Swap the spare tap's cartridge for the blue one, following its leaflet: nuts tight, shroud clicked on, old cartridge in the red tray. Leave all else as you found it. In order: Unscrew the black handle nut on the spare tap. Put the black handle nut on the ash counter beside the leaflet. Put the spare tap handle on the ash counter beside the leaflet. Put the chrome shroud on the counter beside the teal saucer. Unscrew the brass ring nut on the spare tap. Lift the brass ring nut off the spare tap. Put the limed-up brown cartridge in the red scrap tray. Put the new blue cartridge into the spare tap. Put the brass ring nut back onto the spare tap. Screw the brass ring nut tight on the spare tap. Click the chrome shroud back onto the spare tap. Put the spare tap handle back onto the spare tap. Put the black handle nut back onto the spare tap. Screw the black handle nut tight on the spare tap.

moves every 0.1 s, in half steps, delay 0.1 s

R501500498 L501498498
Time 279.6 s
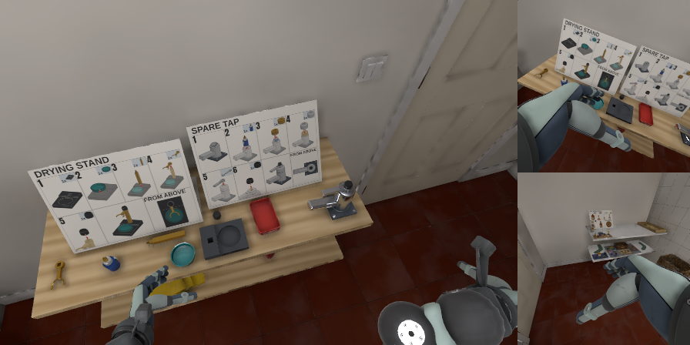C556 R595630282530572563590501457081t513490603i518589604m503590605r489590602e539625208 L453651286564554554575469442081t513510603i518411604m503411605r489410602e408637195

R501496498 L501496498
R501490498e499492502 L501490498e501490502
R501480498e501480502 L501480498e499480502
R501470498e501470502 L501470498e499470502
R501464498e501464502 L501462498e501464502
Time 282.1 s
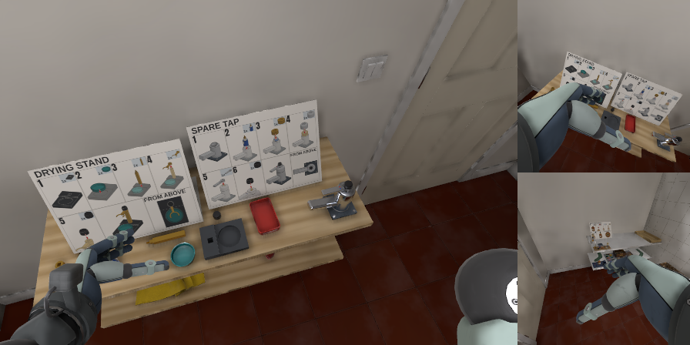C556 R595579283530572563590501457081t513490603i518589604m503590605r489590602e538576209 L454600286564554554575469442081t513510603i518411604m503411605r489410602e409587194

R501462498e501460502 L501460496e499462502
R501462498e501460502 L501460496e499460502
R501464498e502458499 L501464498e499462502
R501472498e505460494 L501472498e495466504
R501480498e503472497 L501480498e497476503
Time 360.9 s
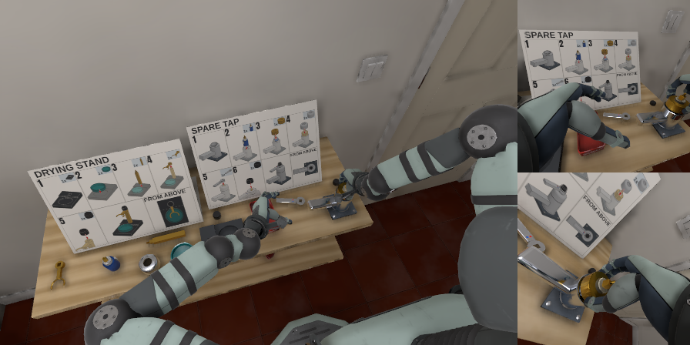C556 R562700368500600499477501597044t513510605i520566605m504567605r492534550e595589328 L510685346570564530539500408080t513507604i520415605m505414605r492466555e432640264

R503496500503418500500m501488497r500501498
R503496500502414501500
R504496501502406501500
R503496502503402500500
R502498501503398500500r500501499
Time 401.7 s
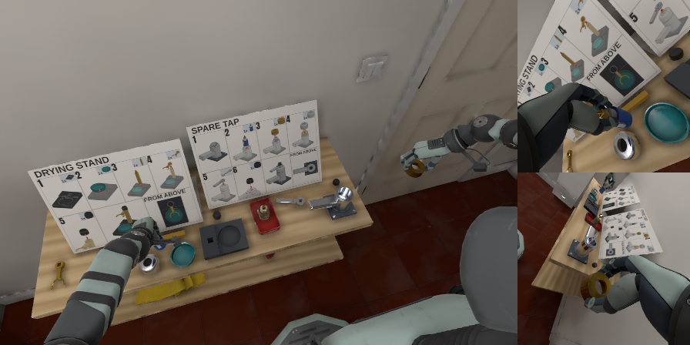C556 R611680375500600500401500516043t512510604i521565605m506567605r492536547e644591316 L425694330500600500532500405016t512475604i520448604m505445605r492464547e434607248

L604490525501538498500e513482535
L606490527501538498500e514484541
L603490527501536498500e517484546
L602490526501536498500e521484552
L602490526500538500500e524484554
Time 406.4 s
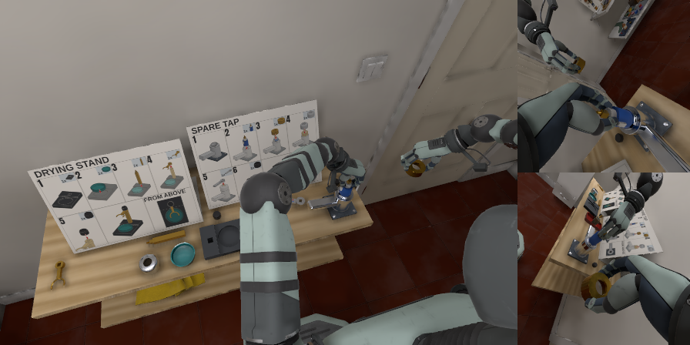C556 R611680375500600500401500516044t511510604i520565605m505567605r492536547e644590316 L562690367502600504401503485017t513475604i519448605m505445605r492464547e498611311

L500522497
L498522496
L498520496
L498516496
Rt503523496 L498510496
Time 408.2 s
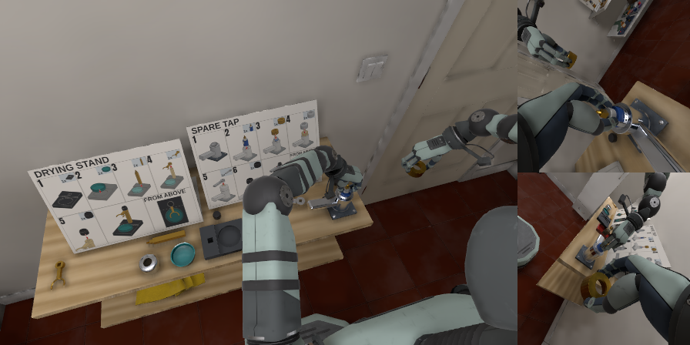C556 R611680375500600500402500480044t513510604i520565605m505566605r492536547e639594322 L562696367502600504401503485019t513476604i520446605m505443605r492464547e499615313

R500498497501398498500 Lt500501500m500499500
R501498496501398498500 L498498496t500503500i500497500m500497500
R499500494501396498500 L498484496t500508500i500492500m500493500r500501502
R498498493501396498500 L498466496t500510500i500488500m500492500r500501504
R499498494501396498500 L495454494500496497500i500492501r500502505e484484495
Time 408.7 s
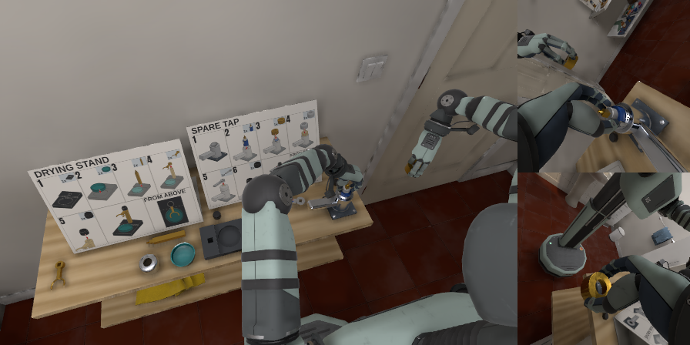C556 R611680375500600500463500407044t513510604i520565605m505566605r492536547e622602335 L562693368502600504401503485033t513483604i520438605m505437605r492465549e499613312

R498498496501402498500t500523496i500490498 L489454491496492495500t500501500i500499501m500501500r500501505e473484492
R496498495501416498500 L477466490495482491500t500502500i500499500m500499500r500500504
R494498495500434500500 L468484485493474487500t500505500i500496500m500496500r500500503
R478496493500458500500 L464494485491470483500t500506500i500494500m500494500
R456496488500476500500 L462498483491470483500
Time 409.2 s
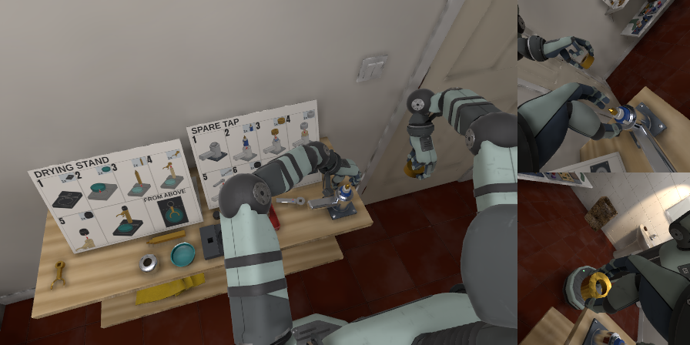C556 R609680375499600500533500406043t512510604i521565605m506567605r492536547e603604338 L556686365512599500407511466045t513490604i520432605m505432605r492466555e486609309

R430494486501478498500 L462500483491468483500
R407492483501472498500e429494488 L462498483491468483500i500499500
R398492481500468500500e428496485 L461498482491470483500
R398492481500468500500 L461498482491470483500
R399494483500470500500t503523496 L464500482489468484500
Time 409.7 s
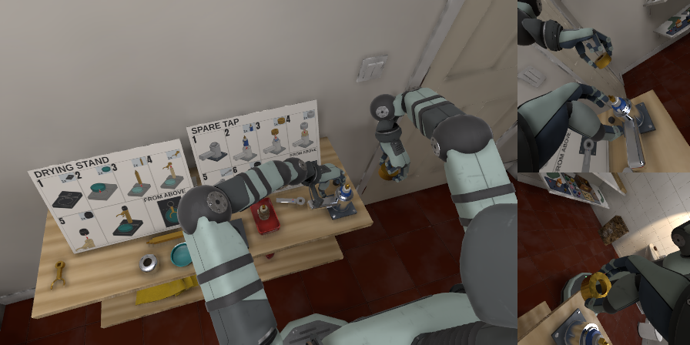C556 R585679372500600500557500418043t512510604i521565605m506567605r492536547e584602334 L546685361529596497424521439049t513492604i520430605m505430605r492466555e469611303

R402494482500470500500 L465500483489468484500
R407498483500468500500 L465500483489468484500
R420508486502468501500 L465498483491470483500
R452530490502474501500 L465498483491470483500
R484550495500482500500 L465500483489468484500
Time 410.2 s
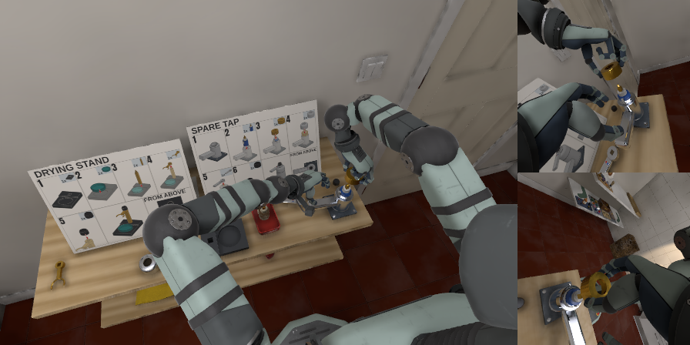C556 R562681368500600500578500437044t513510604i521565605m506566605r492536547e571606330 L537685357545589499450524417049t513492604i520430605m505430605r492466555e456614296

R500556497 L465500483489468484500
R504550498 L468500483491468483500
R505538496 L468500483491468483500e463520466
R504526495 L465500483489470484500e466520466
R504512495 L466498481489470484500e469520468
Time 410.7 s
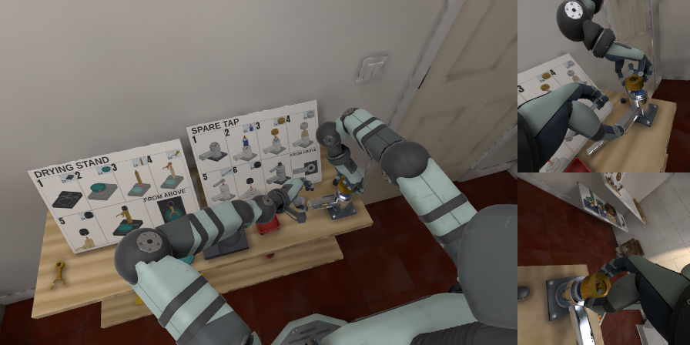C556 R562694368500600500580500440044t513510604i521565605m506566605r492536547e566616331 L527685353558581506481521404049t513492604i520430605m505430605r492466555e446619286

L466498481489468484500e472514468
L466498481491468483500
L468500483491468483500
L468500483489470484500
L468500483491470485500
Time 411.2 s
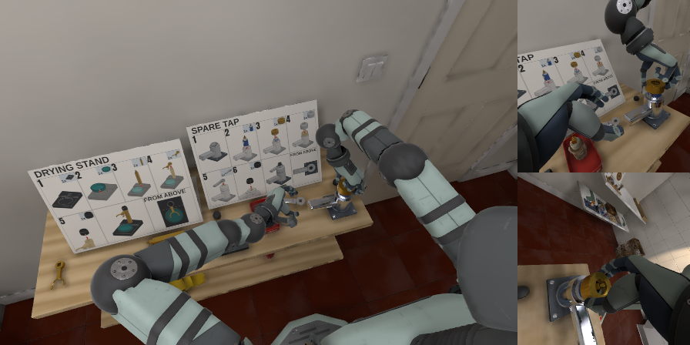C556 R562694368500600500580500440044t513510604i521565605m506566605r492536547e566616331 L517685349567572518514512402049t513492604i520430605m505430605r492466555e438622277

R502500497500498500500 L468498483491468485500
L468498483489470484500
L475498486493476487500
L485500491495482491500
L494500495
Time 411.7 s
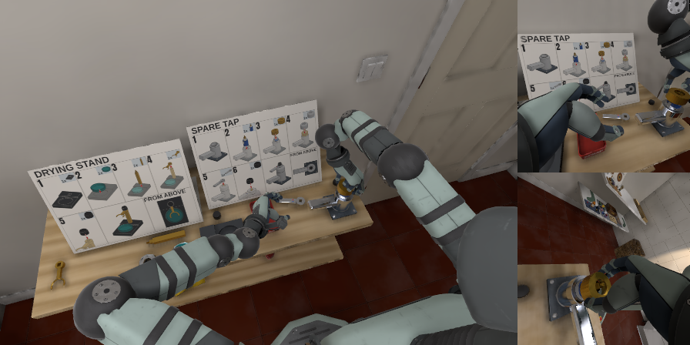C556 R562694368500600500581500441044t513510604i521565605m506566605r492536547e566616331 L509685346570565530539501408049t513492604i520430605m505430605r492466555e435624269

hold
L502498497500500500500
hold
hold
hold
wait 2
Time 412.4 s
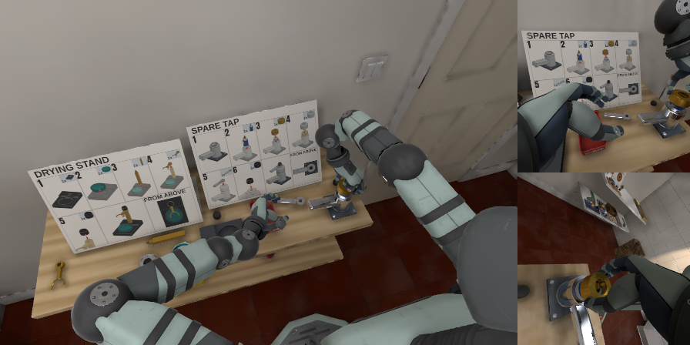C556 R562694368500600500581500441044t513510604i521565605m506566605r492536547e566616331 L509684345570564530539500408049t513492604i520430605m505430605r492466555e434624269

R507500498 L507500501
R510500497
hold
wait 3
R505500496
R508502496
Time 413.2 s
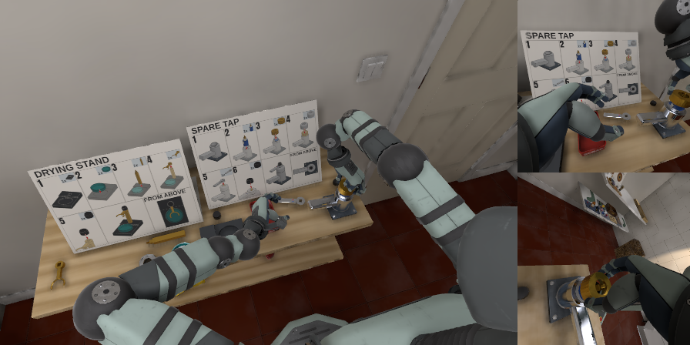C556 R562694368500600500581500441044t513510604i521565605m506566605r492536547e566616331 L510685346570564530539500408049t513492604i520430605m505430605r492466555e435624270

R508506496
R505510496
R502514497
R502514497
R504516495
